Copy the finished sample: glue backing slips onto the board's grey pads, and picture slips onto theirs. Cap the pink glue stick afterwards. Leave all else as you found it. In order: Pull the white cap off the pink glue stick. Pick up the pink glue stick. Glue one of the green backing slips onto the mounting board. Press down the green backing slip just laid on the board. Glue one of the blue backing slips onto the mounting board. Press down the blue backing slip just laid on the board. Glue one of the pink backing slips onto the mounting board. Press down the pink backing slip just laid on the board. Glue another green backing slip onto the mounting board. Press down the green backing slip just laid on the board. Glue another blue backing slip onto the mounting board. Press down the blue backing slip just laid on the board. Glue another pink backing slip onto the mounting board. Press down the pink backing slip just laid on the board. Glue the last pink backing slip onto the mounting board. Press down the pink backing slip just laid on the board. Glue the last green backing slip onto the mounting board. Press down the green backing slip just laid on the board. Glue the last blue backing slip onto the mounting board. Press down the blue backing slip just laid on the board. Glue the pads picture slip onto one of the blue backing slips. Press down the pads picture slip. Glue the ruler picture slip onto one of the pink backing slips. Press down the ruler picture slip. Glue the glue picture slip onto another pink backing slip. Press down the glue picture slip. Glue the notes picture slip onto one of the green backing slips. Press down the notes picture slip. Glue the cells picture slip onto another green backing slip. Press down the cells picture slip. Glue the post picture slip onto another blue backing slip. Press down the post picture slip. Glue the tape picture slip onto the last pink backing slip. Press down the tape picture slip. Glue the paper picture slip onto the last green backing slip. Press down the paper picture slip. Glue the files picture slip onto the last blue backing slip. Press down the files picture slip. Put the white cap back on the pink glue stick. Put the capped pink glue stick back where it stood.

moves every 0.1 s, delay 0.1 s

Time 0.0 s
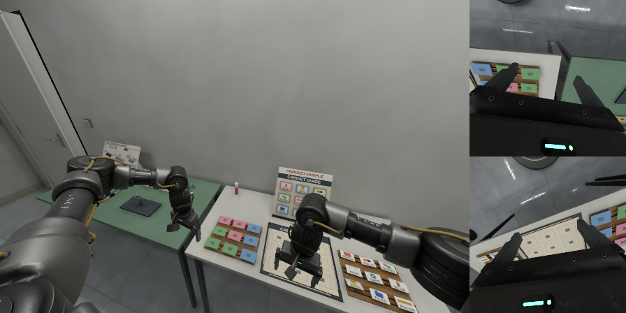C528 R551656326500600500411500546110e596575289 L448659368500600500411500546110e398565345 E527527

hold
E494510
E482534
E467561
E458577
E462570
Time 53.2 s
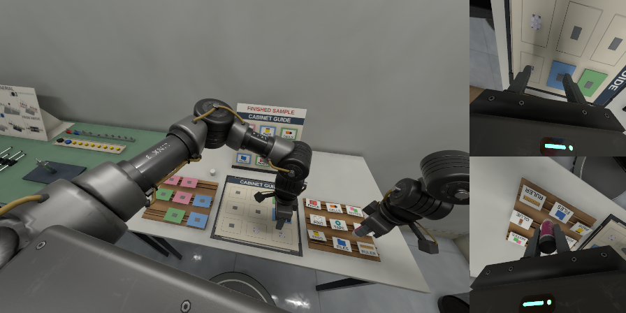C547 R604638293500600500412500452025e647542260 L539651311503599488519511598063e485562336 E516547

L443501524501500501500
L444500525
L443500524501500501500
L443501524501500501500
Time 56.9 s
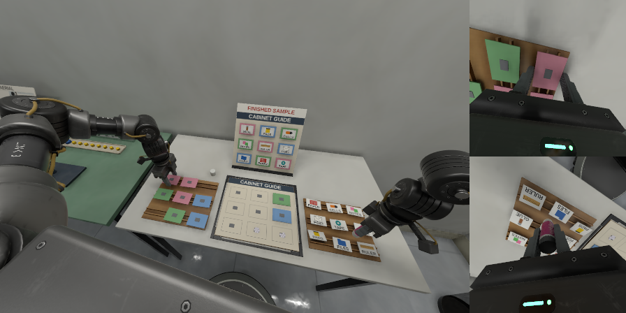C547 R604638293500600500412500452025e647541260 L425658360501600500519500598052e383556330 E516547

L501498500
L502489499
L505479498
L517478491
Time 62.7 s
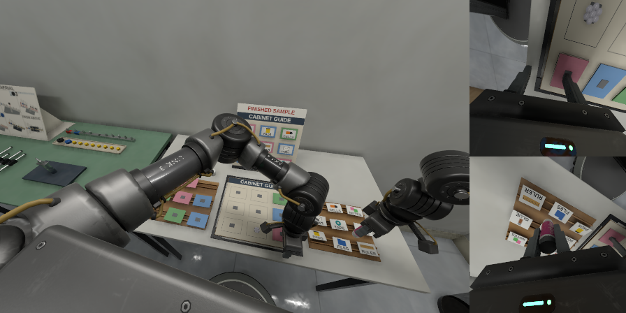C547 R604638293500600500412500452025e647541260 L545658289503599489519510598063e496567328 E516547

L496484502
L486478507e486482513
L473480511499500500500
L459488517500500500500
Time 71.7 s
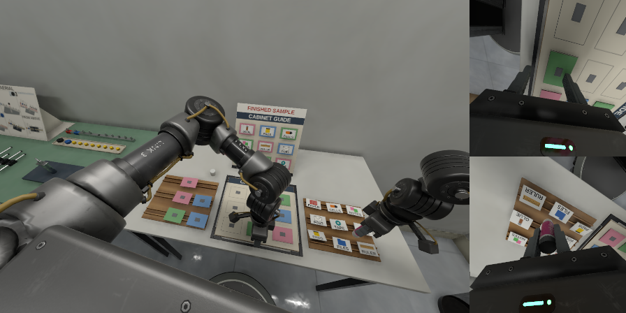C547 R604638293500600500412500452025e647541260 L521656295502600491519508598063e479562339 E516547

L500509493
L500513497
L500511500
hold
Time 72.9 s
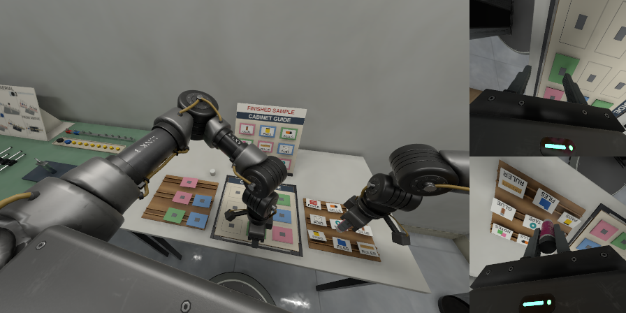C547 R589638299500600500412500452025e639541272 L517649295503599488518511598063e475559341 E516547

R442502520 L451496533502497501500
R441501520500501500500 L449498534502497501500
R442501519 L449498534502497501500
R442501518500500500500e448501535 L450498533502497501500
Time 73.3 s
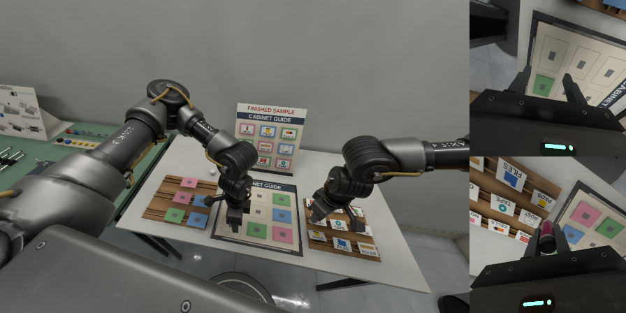C547 R568639306500600499412500452025e622541290 L500647307502600490515509599063e456554346 E516547

R443501519e446500531 L450498533502497501500e440491502
R444501519 L450499533502497501500e441491498
R443501519 L450498534502497501500e439490495
R444502519 L450499534502496501500
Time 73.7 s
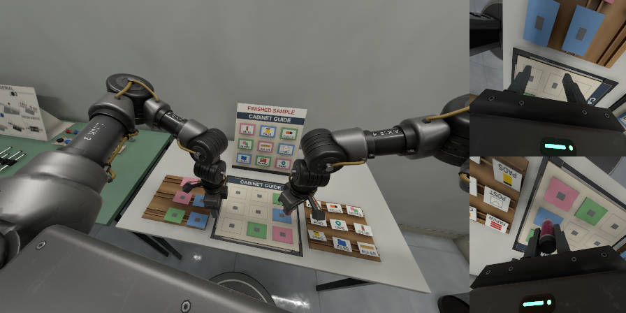C547 R547639313500600499412500452025e602542302 L481646320502600493511507599063e433551348 E516547

R447504518 L450498534503496501500
R454509515 L450499533503497501500
R469515510 L452497532502497501500
R484518506 L456498530502497501500
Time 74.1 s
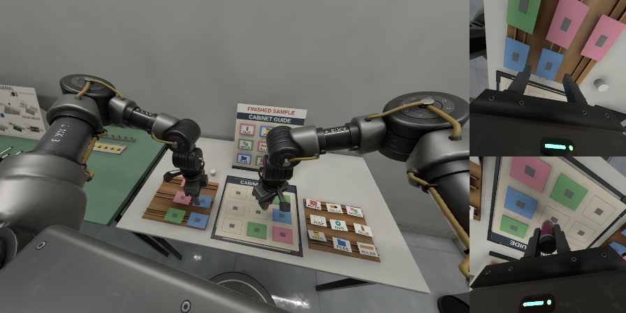C547 R528642320500600499412500452025e583545309 L462647333501600496506504600063e411550344 E516547

R495514502 L465498524
L475499517502498501500
L487499509501499501500
hold
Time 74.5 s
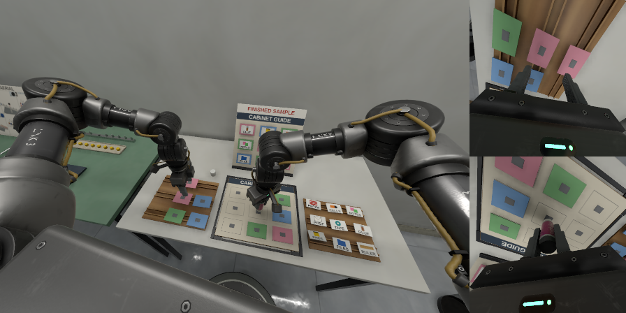C547 R525646321500600500412500452025e578550310 L450646342501600498503502600063e396549338 E516547

hold
hold
L500499500
hold
R499503499
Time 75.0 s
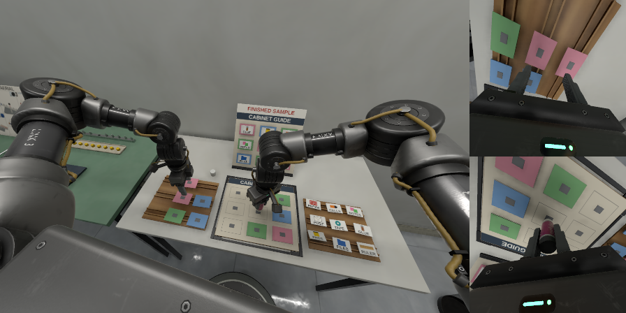C547 R525646321500600500412500452025e578550310 L449646342500600498503502600063e395549338 E516547

R499508499
R499512498
R499513499
R499510500
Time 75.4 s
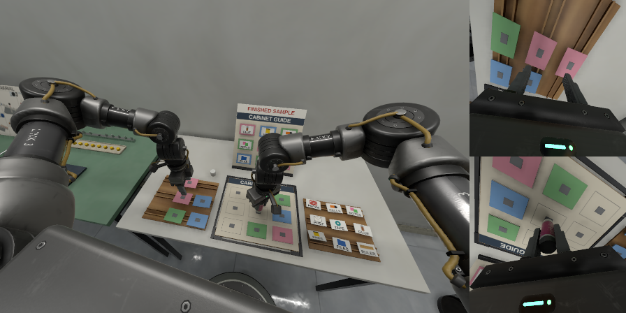C547 R525649320500600499412500452025e578552310 L449646342500600498503502600063e395549338 E516547

hold
R500498501
R501490505
R503486515e501485500
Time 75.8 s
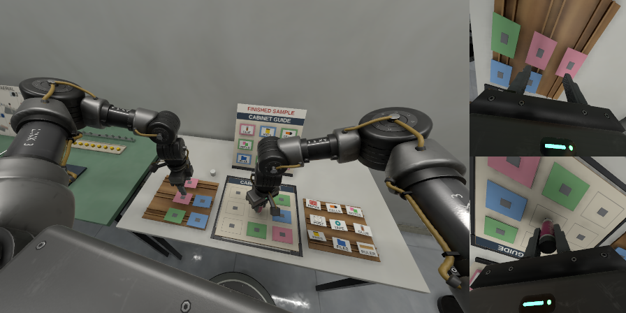C547 R525651321500600500412500452025e577553311 L449646342500600498503502600063e395549338 E516547

R505489529 L500500500
R507496538
R507502540
R507507533
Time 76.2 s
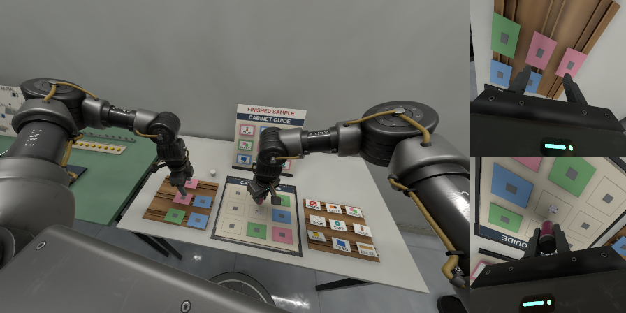C547 R526648330500600499412500452025e576550311 L449647342500600498503502600063e396550338 E516547

R504512520
R502512508
R500507501501500500500
R497498501
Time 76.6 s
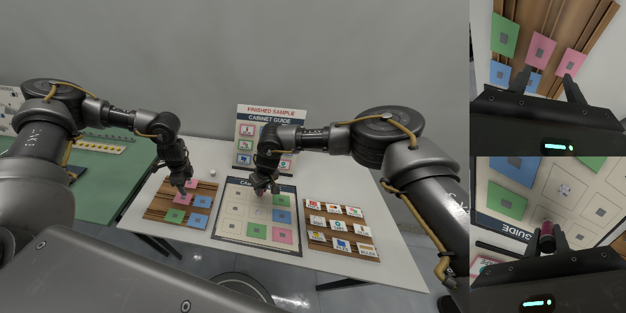C547 R528652338500600499412500452025e574553311 L449647342500600498503502600063e396550338 E516547

R492490502
R479486504
R463489506 L500500500
R451496507e451501501
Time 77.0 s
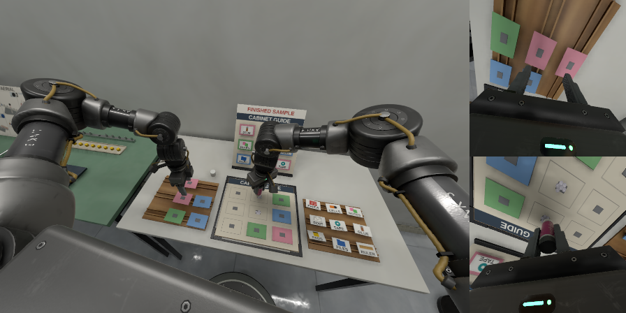C547 R525649339500600500412500452025e571552311 L449647342500600498503502600063e395550338 E516547

R448500509e444503498 Le501497500
R457505508
R473511505
R489514501
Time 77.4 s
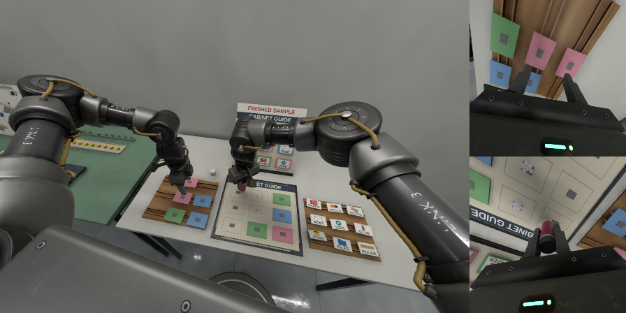C547 R508647342500600500412500452025e553552311 L449645342500600498503502600063e396548338 E516547

R498509501
R500498498
R500490495
R497487485
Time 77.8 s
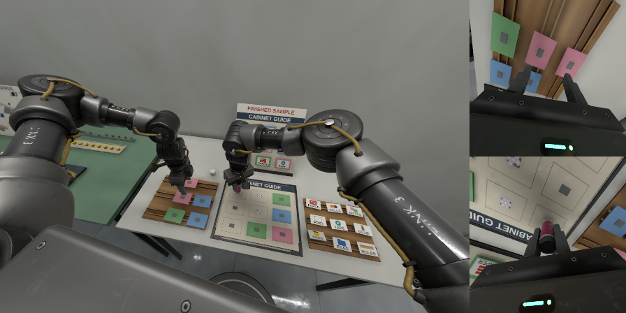C547 R504651343500600500412500452025e549555310 L449645342500600498503502600063e396548338 E516547

R495490471
R493496460
R494500459e509499502
R495506468
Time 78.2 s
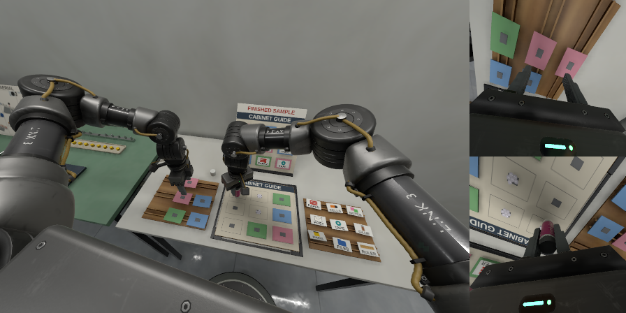C547 R502647334500600500412500452025e553552311 L449645342500600498503502600063e396548338 E516547

R496512481
R498513491
hold
R500498498
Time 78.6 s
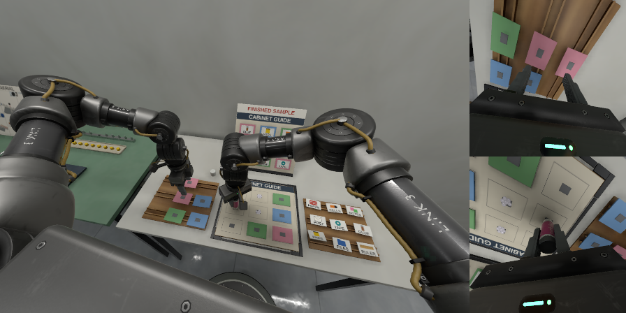C547 R501651325500600500412500452025e554555311 L449646342500600498503502600063e396548338 E516547

R499490494
R497486485
R495489471
R494497461
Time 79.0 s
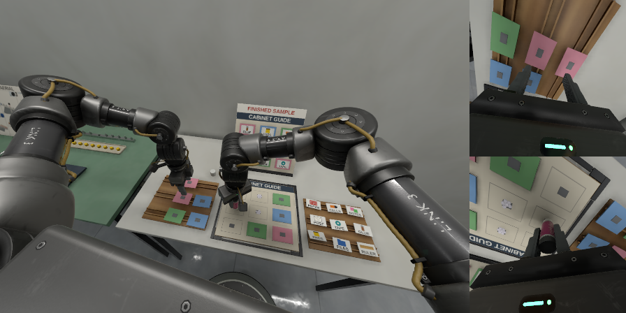C547 R500648323500600500412500452025e554553311 L449646342500600498503502600063e396548338 E516547

R493502459e495503500
R494506468
R496511480
R498512492
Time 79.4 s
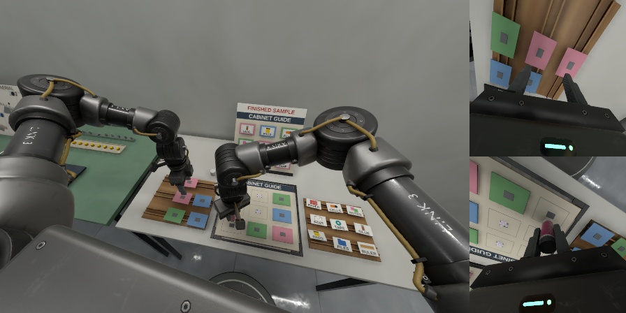C547 R498647309500600500412500452025e553553311 L449645342500600498503502600063e396547338 E516547

R500508498
R501497500
R501486500
R500475500
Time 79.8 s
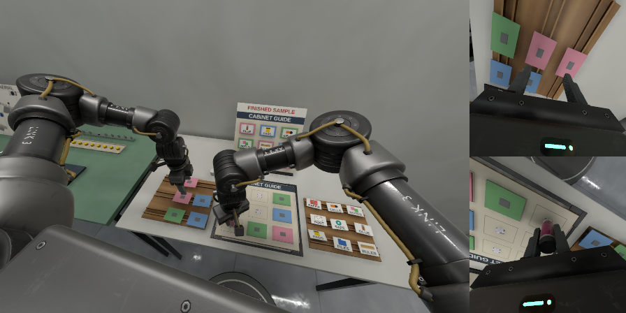C547 R497650307500600500412500452025e552555311 L449645342500600498503502600063e396547338 E516547

R500468500
R500474500
R500485500
hold
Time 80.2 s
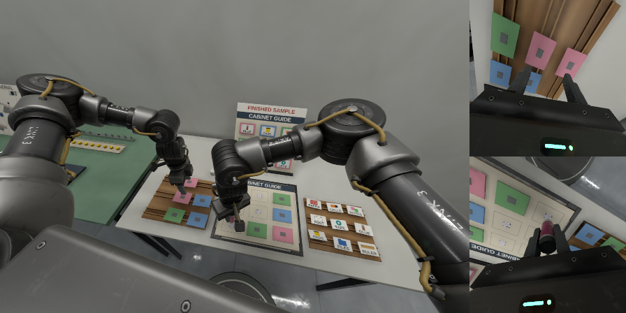C547 R497640307500600500412500452025e554549311 L449645342500600498503502600063e396547338 E516547

R500499500
hold
hold
hold
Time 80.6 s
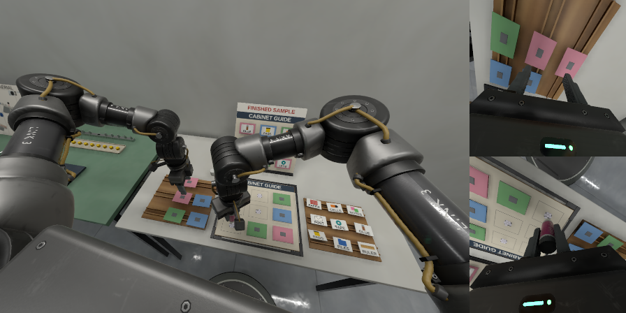C547 R497639307500600500412500452025e554548311 L449645342500600498503502600063e396547338 E516547

R511500498 L508501495500502500500
R524500497 L516503491501503500500
R540499495e537495502 L528506484501506500500
R551499494e545491500 L534508480501507500500
R557499493e548482497 L535513479501507500500
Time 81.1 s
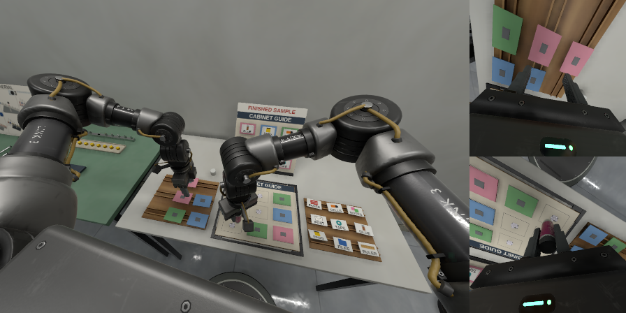C547 R505639306500600500412500452025e561548311 L454646339500600499507501600063e401548340 E516547

R559499493e552483494 L530518482501506500500
R558498493e552487491 L519519489501504500500
R558498492 L510517494
R558499492 L503511498
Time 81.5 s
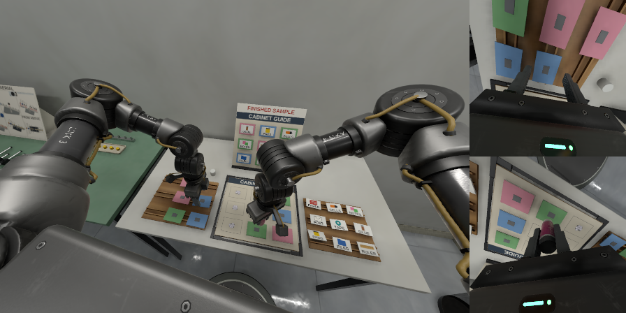C547 R526639303500600500412500452025e580542309 L465652332500600500515500599063e414554345 E516547

R559499493
R558499493
R559499493e556496473
R558499492e556495469
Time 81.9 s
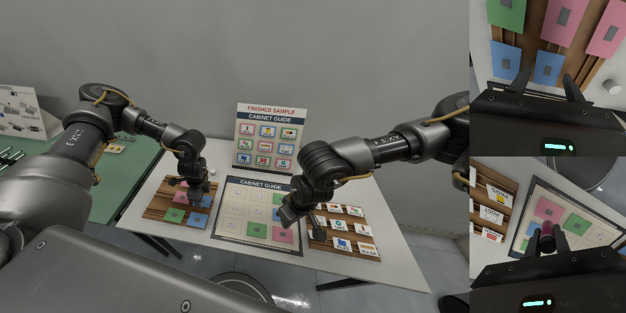C547 R548638300500600500412500452025e602542302 L466655332500600500515500599063e415556345 E516547

R559499492 L500500500
R558498492
R558499493
R558499493
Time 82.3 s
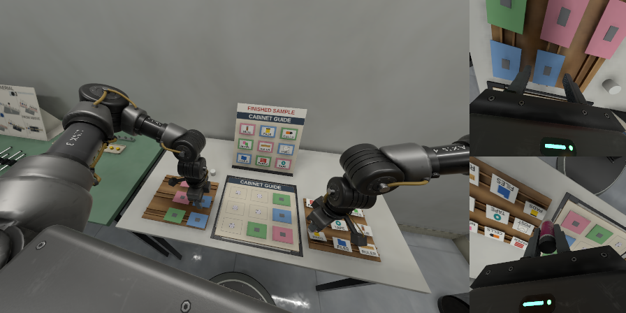C547 R570638297500600500412500452025e623541289 L466655332500600500515500599063e415556345 E516547

R558499493e543498452
R557498493e540499450
R552498494e534504453
R541499494e524506463
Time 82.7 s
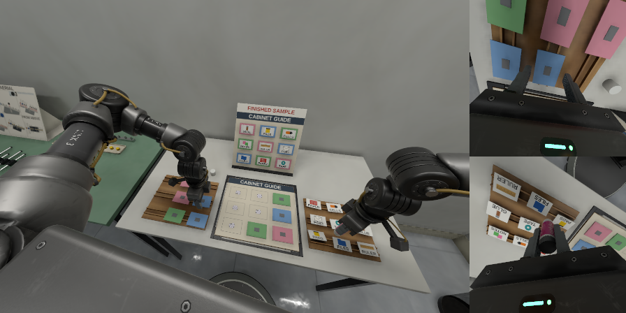C547 R591637295500600500412500452025e640541271 L466655332500600500515500599063e415556345 E516547

R530500496
R516500498
hold
hold
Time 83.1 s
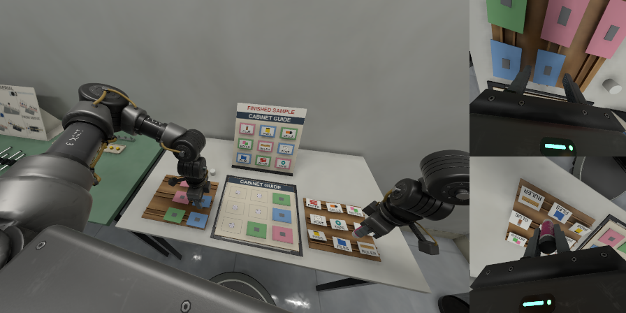C547 R604637293500600500412500452025e647542259 L466655332500600500515500599063e415556346 E516547

hold
hold
L499506500
L499511500
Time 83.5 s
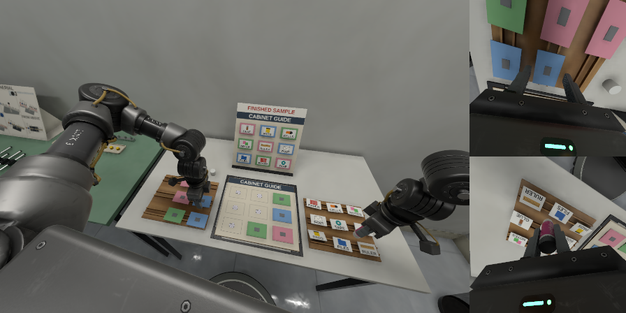C547 R604637293500600500412500452025e647542259 L466655332500600500515500599063e415556345 E516547

L498510499
hold
hold
L500500500
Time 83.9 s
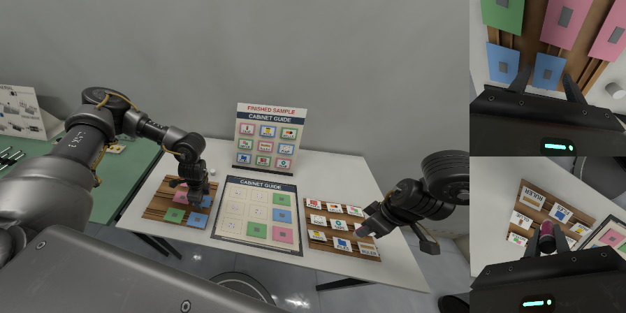C547 R604637293500600500412500452025e647542259 L465658332500600500515500599063e415558345 E516547

hold
L500500500500500499484
hold
L500500500
hold
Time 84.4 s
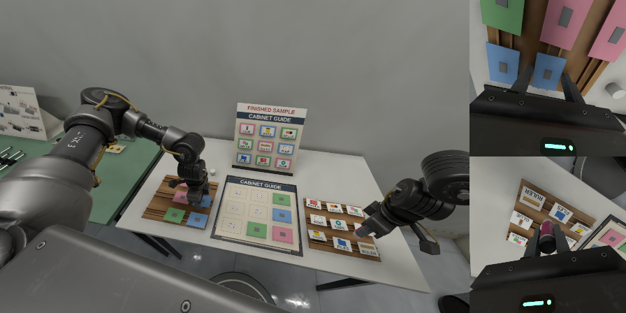C547 R604637293500600500412500452025e647542259 L465658332500600500515500599052e414558345 E516547

L501494500
L503484500
L512478501
L525480502500501501500
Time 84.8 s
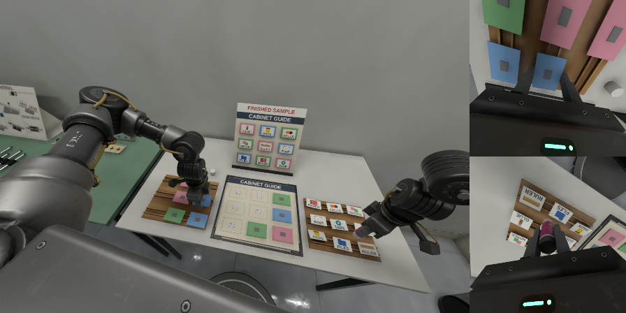C547 R604637293500600500412500452025e647542259 L466656332501600500515500599051e414557345 E516547

L540488505e543488509
L553494506e555493509
L559498507500501500500e556498507
L560499506e555502504
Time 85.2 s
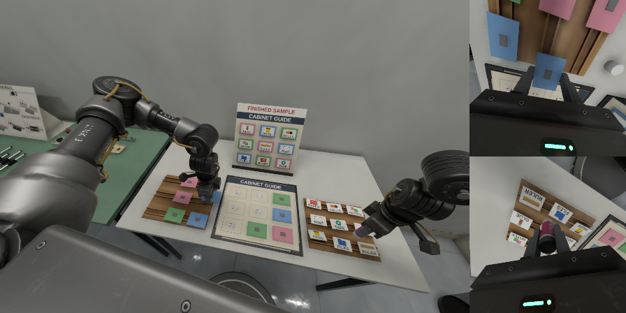C547 R604637293500600500412500452025e647542259 L479650333500600500516500599051e428552348 E516547

L559500506500502499500e554503500
L559500506e554503497
L560500506e555501494
L560500506501501500500
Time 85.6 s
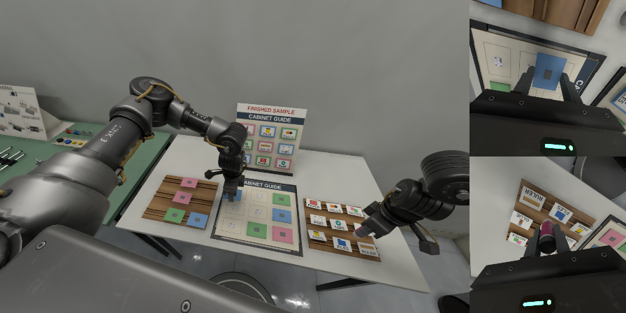C547 R604637293500600500412500452025e647542259 L501650336500600500518500598051e449553348 E516547

L556502506
L550506505
L538513504500501499500
L522518503
